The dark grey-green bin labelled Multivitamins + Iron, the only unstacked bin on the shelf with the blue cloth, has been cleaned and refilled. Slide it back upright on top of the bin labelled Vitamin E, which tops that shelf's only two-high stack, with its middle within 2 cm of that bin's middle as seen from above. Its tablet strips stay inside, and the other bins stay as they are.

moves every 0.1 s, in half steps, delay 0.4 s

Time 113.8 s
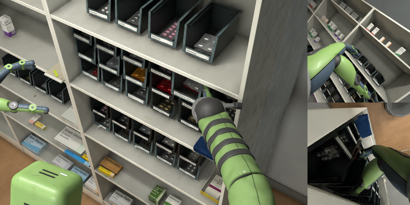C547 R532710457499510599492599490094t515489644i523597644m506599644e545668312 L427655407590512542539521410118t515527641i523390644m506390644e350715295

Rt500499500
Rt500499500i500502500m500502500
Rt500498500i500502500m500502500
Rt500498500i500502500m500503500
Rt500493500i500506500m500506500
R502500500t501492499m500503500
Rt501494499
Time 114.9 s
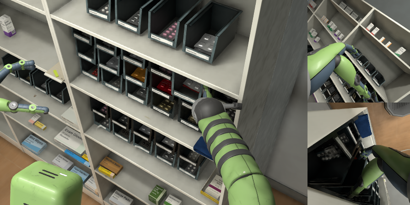C547 R532710457499510600492599490114t515477643i523605644m506606644e545667312 L427655407590512542539521410118t515527641i523390644m506390644e350715295

Rt500503502
Rt500503502
Rt500503501m500500499
R493500488
R480500469
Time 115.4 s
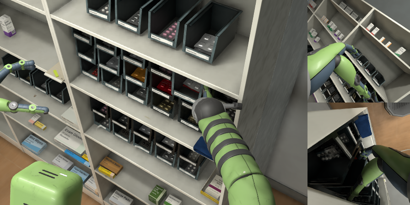C547 R532710457499510600492599490118t516472640i523606644m506606644e545668312 L427655407590512542539521410118t515527641i523390644m506390644e350715295

R465500444
R454502426
R450524430500502500500
R454560452
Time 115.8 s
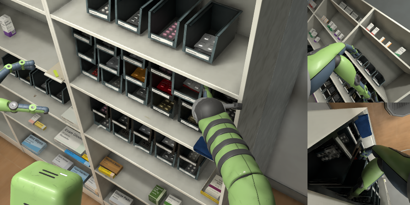C547 R532711457499510599492599490114t516476642i523606644m506606644e545667312 L427655407590512542539521410118t515527641i523390644m506390644e350715295

R459594478498504500500
R466610496498506502500
R479598511
R497568526
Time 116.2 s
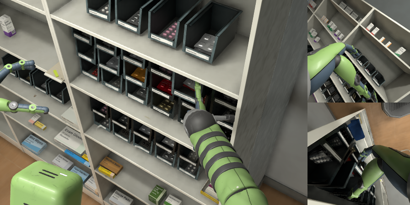C547 R524712446499510600492599490114t516476642i523606644m506606643e543665302 L427655407590512542539521410118t515527641i523390644m506390644e350715295

R518536537500502500500
R528516541
R530504539
R528500537
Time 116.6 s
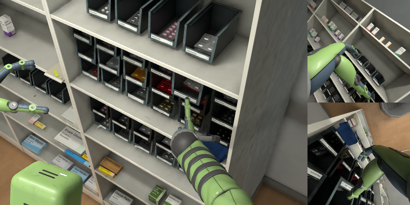C547 R518729444502510599491599490114t516476642i523606644m506606643e539664306 L427655407590512542539521410118t515527641i523390644m506390644e350715295

R528498537
R528498535
R523500527
R513500515
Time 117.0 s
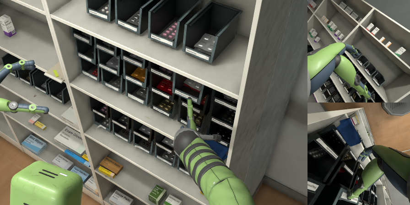C547 R521734450503510599491599490115t515476642i523606644m506606643e539666313 L427655407590512542539521410118t515527641i523390644m506390644e350715295

hold
hold
hold
R502500498
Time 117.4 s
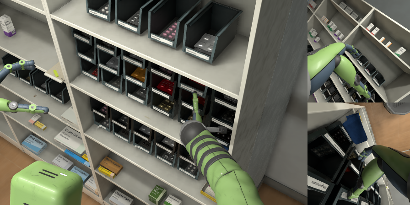C547 R526734457503510599491599490115t515476642i523606644m506606643e542668318 L427655407590512542539521410118t515527641i523390644m506390644e350715295

hold
hold
R502498496
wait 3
R487500479t500499500i500502500m500502501
R472500457t500496499i500505500m500505501
